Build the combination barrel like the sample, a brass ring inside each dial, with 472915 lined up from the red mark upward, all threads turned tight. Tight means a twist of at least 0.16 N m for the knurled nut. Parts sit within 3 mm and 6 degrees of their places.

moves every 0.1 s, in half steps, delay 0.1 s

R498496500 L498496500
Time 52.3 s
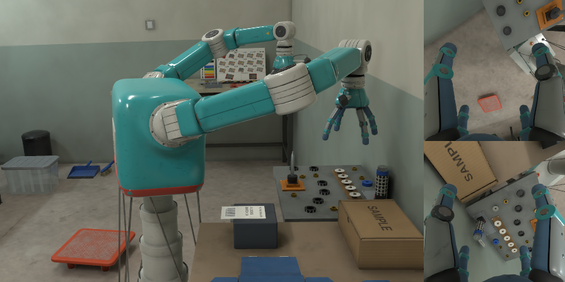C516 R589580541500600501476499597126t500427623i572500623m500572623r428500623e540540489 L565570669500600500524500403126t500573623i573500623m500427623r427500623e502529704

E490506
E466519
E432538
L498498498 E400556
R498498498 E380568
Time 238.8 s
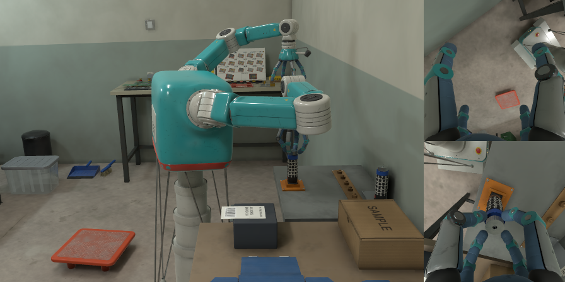C516 R563611609500600500593500463034t500477623i523500623m500524623r477500623e563565537 L580570739500600500519500402126t500573623i573500623m500427623r427500623e517531773

R498498501500388500500
R499498498500388500500
R499498498500388500500e499504498
R497496499500388500500
R498496501500386500500
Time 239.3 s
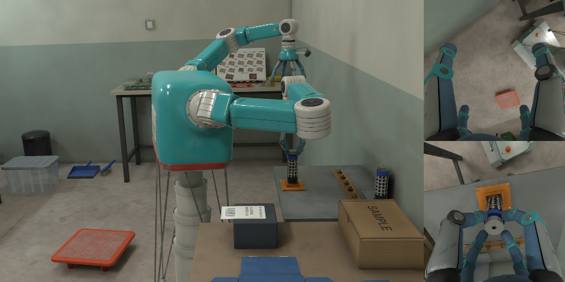C516 R563612609500600500585500553034t500477623i523500623m500524623r477500623e563568537 L580570739501600500519500402126t500573623i573500623m500427623r427500623e517531773

R498498501500386500500
R498498501500412500500
R497498499500456500500
hold
hold
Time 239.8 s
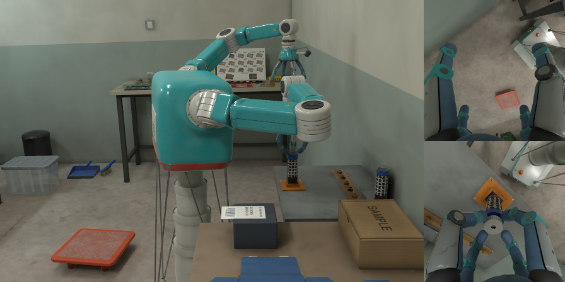C516 R563612609500600500510500600034t500477623i523500623m500524623r477500623e563570538 L580570739500600500519500402126t500573623i573500623m500427623r427500623e517531773

hold
R500496500500504500500t500504501i495500500m500494500r505500500
R500496500500508500500
R499498498500514500500t500504500m500494499r506500499
R499498498500522500500i498500499r503500499
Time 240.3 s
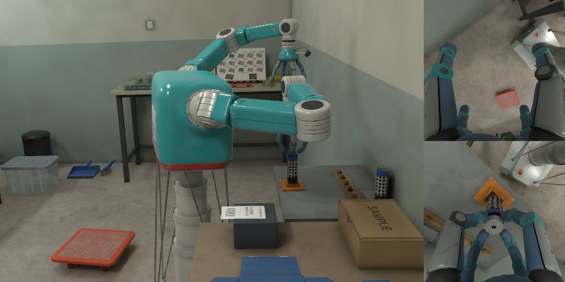C516 R563612609500600500511500599030t500478623i522500623m500521624r478500623e563570538 L580570739500600500519500402126t500573623i573500623m500427623r427500623e517531773

R497498499500542500500t500505498i493500497m500492497r508500497
R498498501500566500500t500508496i488500494m500487494r512500494e499488498
R498498501500590500500t500509496i487500494m500486493r513500494
R497496499500606500500r513500494
R497496499499614498500
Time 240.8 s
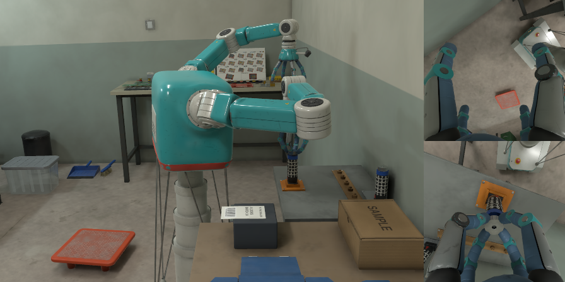C516 R563612609500600500549500587023t500482623i518500622m500518623r482500623e563568537 L580570739500600500519500402126t500573623i573500623m500427623r427500623e517531773

R498496501499616498500
R498496501500618500500
R497496499500618500500
R499496498500616500500e497486497
R498496501499616498500
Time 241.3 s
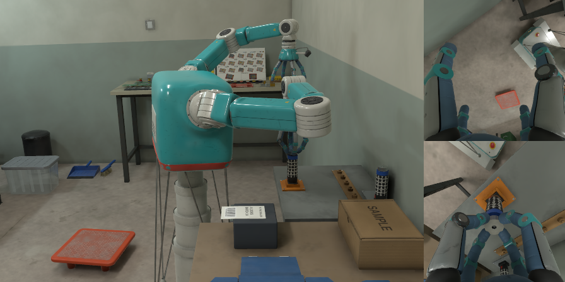C516 R563612609500600500600500501022t500482623i518500622m500517623r482500623e563567537 L580570739500600500519500402126t500573623i573500623m500427623r427500623e517531773

R498496501499618498500
R498496501500616500500
R497496499500616500500
R497496499499616498500
R498496501499616498500e499486498
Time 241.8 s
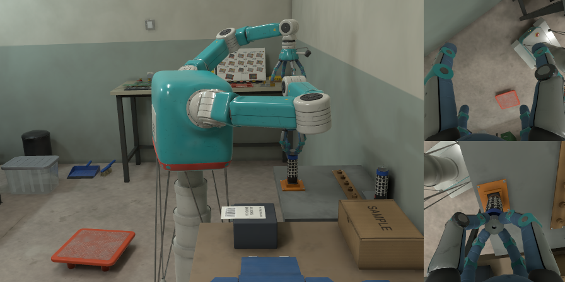C516 R563612609499600500540500408022t500482623i518500622m500517623r482500623e563564537 L580570739500600500519500402126t500573623i573500623m500427623r427500623e517531773

R498496501499616498500
R498496501499618498500
R498496501499618498500
R499496498500616500500
R499496498500616500500
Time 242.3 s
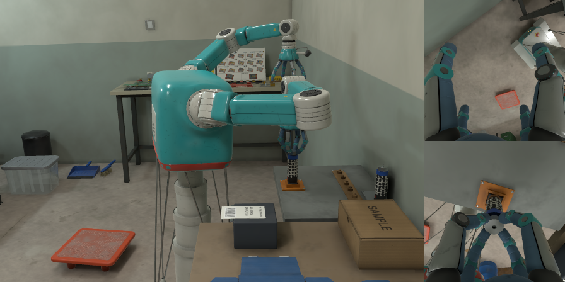C516 R563612609500600500447500415022t500482623i518500622m500517623r482500623e562562537 L580570739500600500519500402126t500573623i573500623m500427623r427500623e517531773

R497496499499618498500e498486501
R498496501499616498500
R498496501499616498500
R498496501500616500500
R498496501500618500500
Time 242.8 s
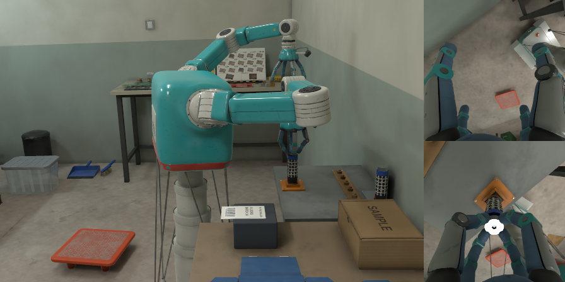C516 R563612609500600500401500515022t500482623i518500622m500517623r482500623e562560537 L580570739500600500519500402126t500573623i573500623m500427623r427500623e517531773

R499496498500618500500
R499496498499616498500e497488499
R497496499499608498500
R498496501500570500500
hold
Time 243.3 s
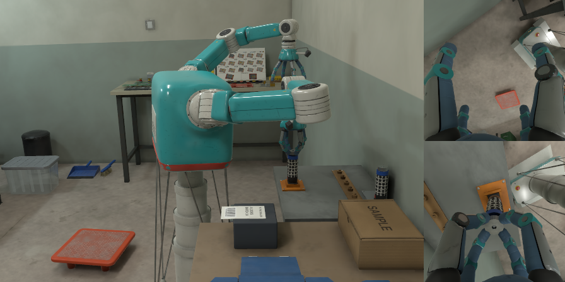C516 R563612609500600500464500593022t500482623i518500622m500517623r482500623e562558537 L580570739500600500519500402126t500573623i573500623m500427623r427500623e517531773

R498496501500504500500
R497496499
hold
Rt500506497i491500496m500490495r510500495
R498496501500496500500t500502499i497500499m500496499r503500499
R498496501500492500500t500499500i501500500m500501500r499500500
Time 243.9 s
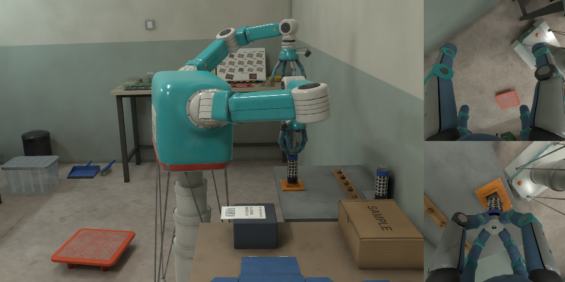C516 R563612609500600500475500597022t500482623i518500622m500518623r482500623e561558537 L580570739500600500519500402126t500573623i573500623m500427623r427500623e517531773

R498496501500484500500t500498500i502500500m500502500r498500500
R497496499500470500500t500497500i503500500m500503500r497500500
R497498499500438500500
R499498498500406500500
R500498500500392500500t500499500m500502500r498500500e501502502
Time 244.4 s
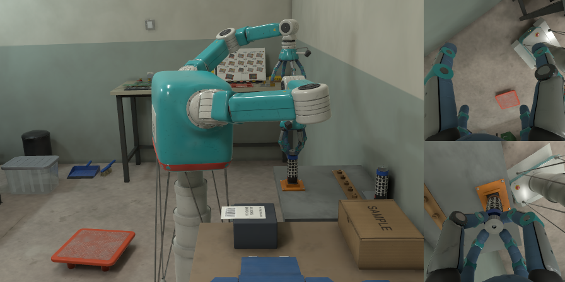C516 R563612609500600500450500587029t500478623i521500622m500521623r479500623e562558537 L580570739500600500519500402126t500573623i573500623m500427623r427500623e517531773

R498498501500388500500t500499500i501500500m500502500
R497496499500386500500t500499500i502500500m500502500
R497496499500386500500r499500500
R497498499500388500500
R498498501501388502500
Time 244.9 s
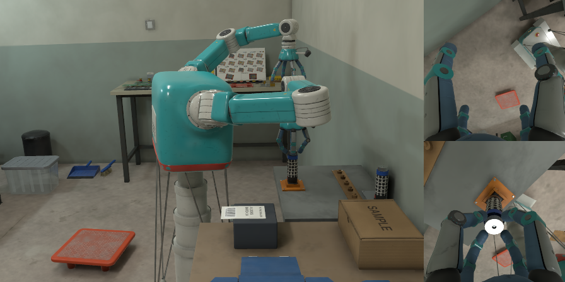C516 R563612609500600500401500513032t500477623i523500623m500523623r477500623e562560537 L580570739500600500519500402126t500573623i573500623m500427623r427500623e517531773

R498498501501386502500
R498498501500388500500e503504501
R498498501500388500500
R497498499500388500500
R499498498500386500500
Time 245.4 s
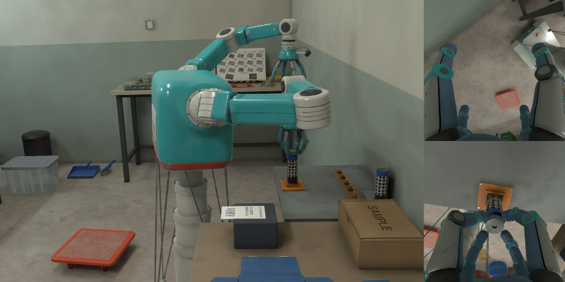C516 R563612609500600500446500416033t500477623i524500623m500523623r477500623e562562537 L580570739501600500519500402126t500573623i573500623m500427623r427500623e517530773

R500496500500386500500
R498496501500388500500
R498498501501388502500e500500500
R497498499501386502500
R499498498500388500500
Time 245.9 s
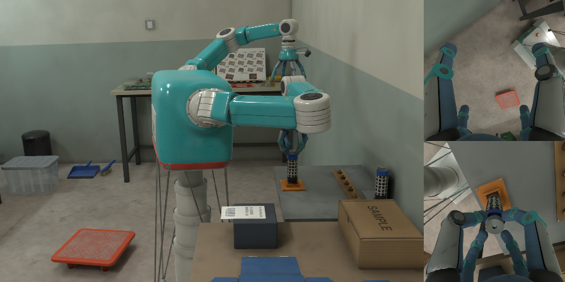C516 R563612609500600500545500411033t500477623i524500623m500523623r477500623e563564537 L580570739500600500519500402126t500573623i573500623m500427623r427500623e517530773

R498498501500388500500
R498496501500386500500
R500496500501386502500
R499498498501388502500
R497498499500388500500
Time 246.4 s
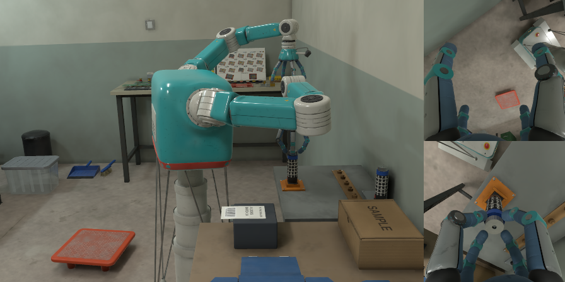C516 R563612609500600500600500493033t500477623i524500623m500523623r477500623e563566537 L580570739500600500519500402126t500573623i573500623m500427623r427500623e517530773

R498498501500386500500
R498496501500386500500
R498498501500388500500
R497498499500388500500
R499498498500394500500e500502500
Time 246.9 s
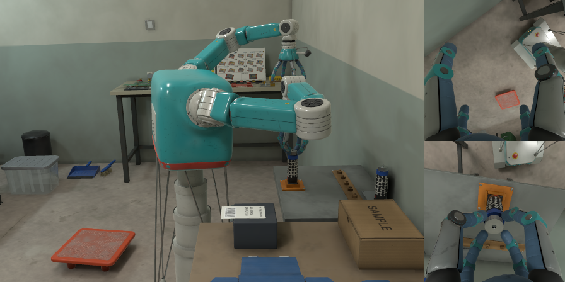C516 R563612609500600500557500582033t500477623i524500623m500523623r477500623e563569538 L580570739500600500519500402126t500573623i573500623m500427623r427500623e517530773

R500496500500432500500
R498496501
hold
hold
hold
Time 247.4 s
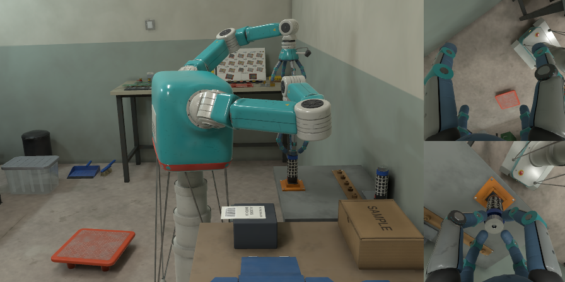C516 R563612609500600500510500600033t500477623i524500623m500523623r477500623e563569538 L580570739501600500519500402126t500573623i573500623m500427623r427500623e517531773

hold
R499498498500504500500t500504500i496500500m500495500r505500500
R499498498500508500500
R500498500500514500500t500504500m500495500
R498498501500520500500t500504500i496500500m500496500r504500500
R498498501500542500500t500501500i499500500m500498499r501500500
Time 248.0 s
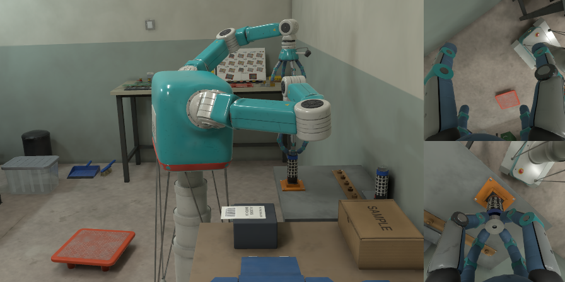C516 R563612609500600500518500598025t500480623i520500623m500519624r481500623e563569537 L580570739500600500519500402126t500573623i573500623m500427623r427500623e517531773

R497498499500566500500t500504498i494500498m500493497r507500497
R497498499500590500500t500508496i489500495m500487494r512500494
R497498499500606500500t500510495i487500494m500485493r515500493
R498496501499614498500e500488500
R498496501499616498500r513500494
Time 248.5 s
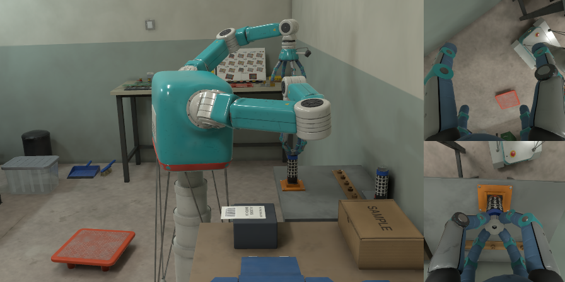C516 R563612609500600500580500561022t500482622i518500622m500518623r483500622e563568537 L580570739500600500519500402126t500573623i573500623m500427623r427500623e517531773

R500496500499618498500
R499496498500618500500
R497496499500616500500
R498496501499616498500e499486498
R498496501499616498500
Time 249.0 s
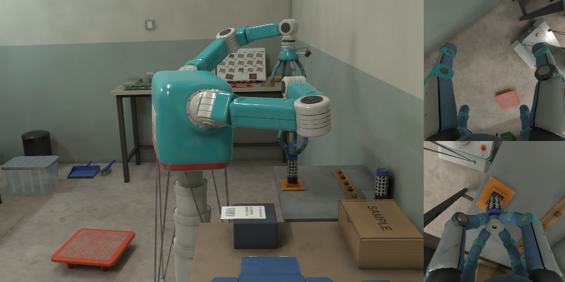C516 R563612609500600500591500460022t500482622i518500622m500518623r483500623e563566537 L580570739500600500519500402126t500573623i573500623m500427623r427500623e517531773

R498496501501616497500
R497496499502616499500
R499496498500618500500
R500496500500618500500
R498496501499616498500e501488502
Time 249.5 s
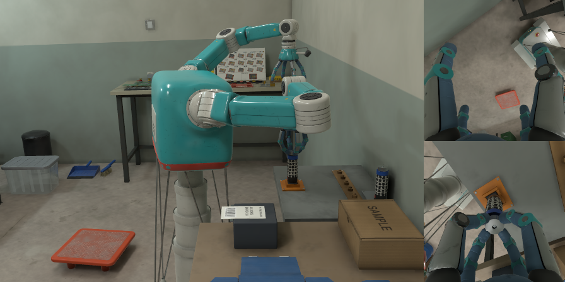C516 R563612609500600500508500400022t500482622i518500622m500518623r483500623e562564537 L580570739500600500519500402126t500573623i573500623m500427623r427500623e517531773

R497496499499616498500
R497496499500616500500
R500496500500616500500
R500496500500618500500
R498496501499618498500e499486498
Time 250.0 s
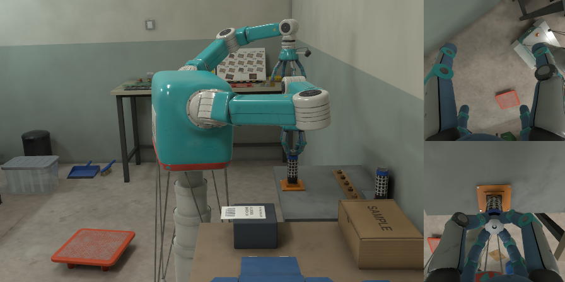C516 R563612609500600500417500444022t500482622i518500622m500518623r483500623e562562536 L580570739500600500519500402126t500573623i573500623m500427623r427500623e517531773

R497496499497616499500
R497496499500616500500
R498496501500616500500
R500496500500616500500
R498496501499618498500e499486503
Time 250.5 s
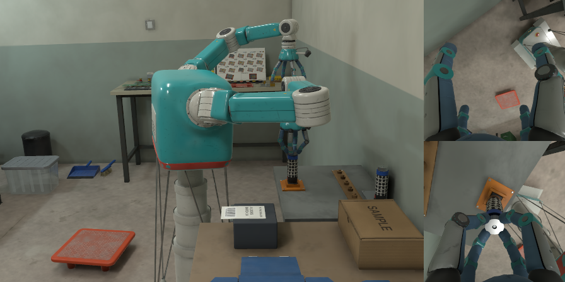C516 R563612609500600500411500546022t500482622i518500622m500518623r483500623e562560537 L580570739500600500519500402126t500573623i573500623m500427623r427500623e517530773

R497496499499618498500
R497496499500608500500
R499496498500568500500
R497496499500526500500
hold
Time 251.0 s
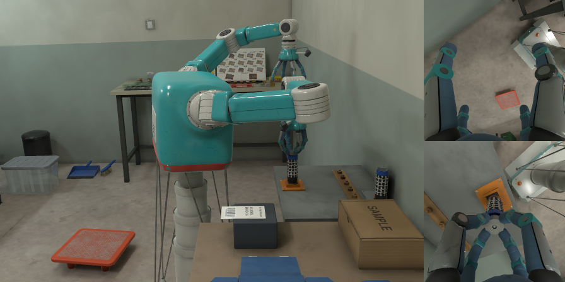C516 R563612609500600500475500597022t500482622i518500622m500518623r483500623e561558537 L580570739501600500519500402126t500573623i573500623m500427623r427500623e517531773

hold
R500496500500496500500t500507497i491499496m500490495r510499496
R498496501500492500500t500502499i497500499m500496499r503500499
R497496499500484500500t500499500i501500500m500501500r499500500
R497496499500470500500t500498500i502500500m500502500r498500500
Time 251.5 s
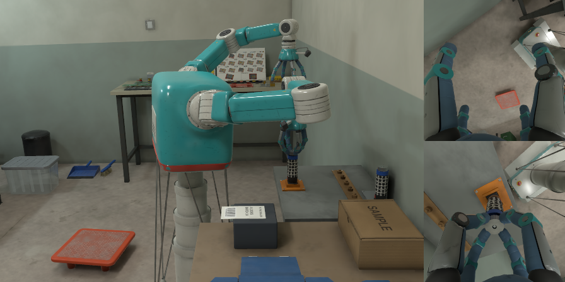C516 R563612609500600500471500596024t500481623i519500623m500518623r482500623e561558537 L580570739500600500519500402126t500573623i573500623m500427623r427500623e517531773

R499498498500438500500t500497500i503500500m500503500r497500500
R498498501500406500500
R498498501500390500500
R498498501500388500500m500502500r498500500e502506499
R499498498500388500500t500499500i501500500r498500500
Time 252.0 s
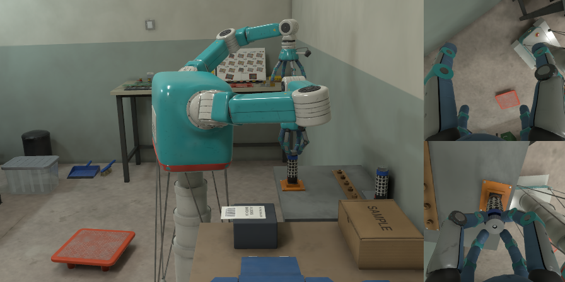C516 R563612609500600500421500561030t500478623i522500623m500521623r479500623e562559537 L580570739500600500519500402126t500573623i573500623m500427623r427500623e517531773

R497496499500386500500m500502500
R497498499500386500500t500499500i501500500
R498498501500388500500r499500500e501502502
R498498501500388500500
R498496501501388502500
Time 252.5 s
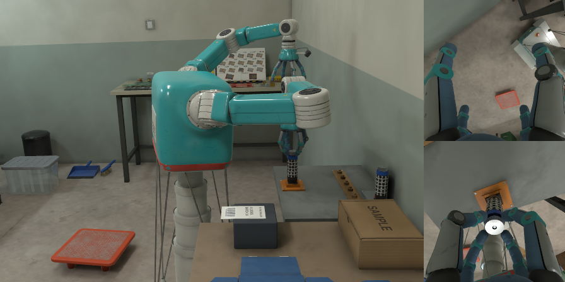C516 R563612609500600500407500463033t500477623i523500623m500523623r477500623e562561537 L580570739500600500519500402126t500573623i573500623m500427623r427500623e517531773

R497496499501386502500
R499498498500386500500
R498498501500388500500
R498498501500388500500e501502502
R499496498500388500500
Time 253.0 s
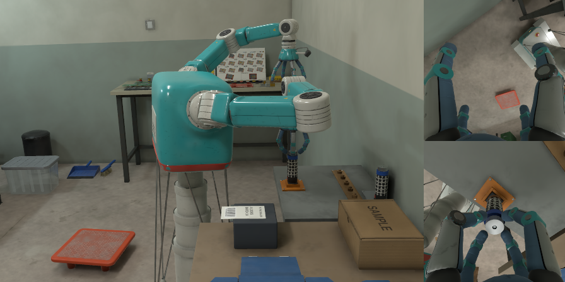C516 R563612609500600500495500400033t500477623i523500623m500524623r476500623e562563537 L580570739500600500519500402126t500573623i573500623m500427623r427500623e517531773

R499498498500388500500
R498498501501386502500
R498498501501386502500
R498498501500388500500
R497498499500388500500
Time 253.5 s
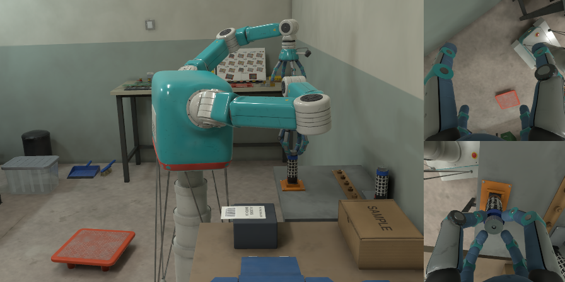C516 R563612609500600500577500436033t500477623i523500623m500524623r476500623e563565537 L580570739500600500519500402126t500573623i573500623m500427623r427500623e517531773

R497496499501386502500
R500496500501386502500e500500500
R500498500500388500500
R498498501500388500500
R497498499500388500500
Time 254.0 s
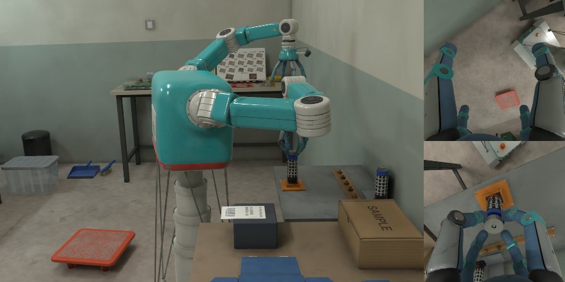C516 R563612609500600500590500543033t500477623i523500623m500524623r476500623e563566537 L580570739501600500519500402126t500573623i573500623m500427623r427500623e517531773

R497498499501386502500
R498496501501386502500
R498496501500394500500
R498498501502434499500
R499498498500476500500
